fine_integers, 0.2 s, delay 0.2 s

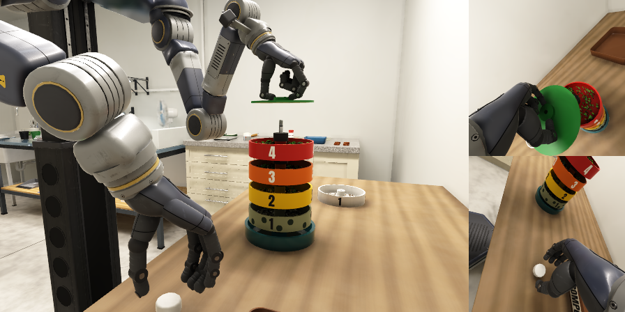R 402 -296 59, -8 -14 -99, 50 85 -16, 46, tips 15 17 125, 21 77 126, 4 78 126, -12 77 122, -28 80 110. L 459 65 281, 0 0 -100, -98 20 0, 18, tips 17 -23 107, 18 -69 108, 6 -44 63, -10 -42 56, -22 -41 51. Base. Camera 605 -563 268, -38 91 -16, 92 38 -1
40174,-29609,5945,-8058,-29833,2474,4579,1545,1655,12470,2072,7702,12553,404,7767,12553,-1245,7740,12196,-2802,8026,10962,45945,6492,28144,-19871,24289,21,1848,1699,-2309,10681,1754,-6886,10783,621,-4429,6293,-999,-4156,5647,-2167,-4105,5125,0,0,0

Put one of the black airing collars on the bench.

41875,-25551,13046,-11064,-27814,201,4570,1550,1657,12475,2068,7696,12555,409,7805,12546,-1241,7709,12195,-2796,8045,10959,44152,15335,26734,-16120,26922,-10,343,1746,-3135,10409,1915,-5976,10469,620,-4425,6284,-1013,-4169,5639,-2144,-4146,5112,-5,18,-2
